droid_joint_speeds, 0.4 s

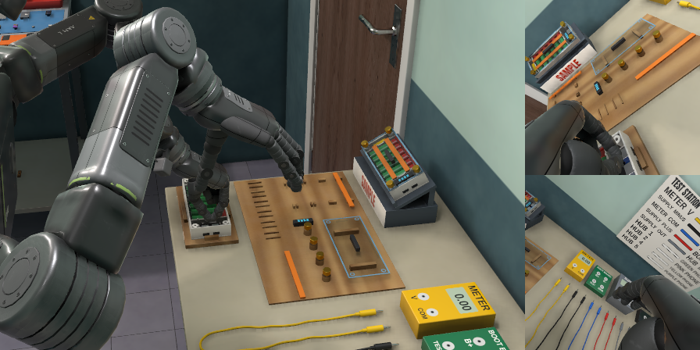R joints 126 56 -76 114 -91 99 -123, 435 -229 357, 0 0 -100, 100 0 0, 96, tips 15 -12 123, 21 106 124, 4 106 125, -13 107 122, -28 104 102. L joints 109 45 -118 132 44 -72 99, 427 143 50, 0 0 -100, -100 1 0, 0, tips 15 -44 122, 17 -53 123, 6 -44 71, -9 -40 63, -21 -39 57. Torso joints 217. Base. Camera 300 -1028 856, 16 84 -52, 98 -19 0

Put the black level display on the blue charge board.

[0.00, 0.00, 0.00, 0.00, 0.00, 0.00, 0.00, 0.00, 0.000, 0.000, 0.000, 0.000, 0.000, 0.000, 0.000, 0.000, 0.000, 0.000, 0.000, 0.000, 0.000, 0.000, 0.000, 0.00, 0.00, 0.01, 0.00, 0.01, 0.00, -0.01, 1.00, -0.008, 0.072, 0.029, -0.012, -0.058, 0.030, -0.002, 0.000, 0.009, 0.000, 0.000, 0.007, -0.002, 0.000, 0.008, 0.000, 0.000, 0.000, 0.000]
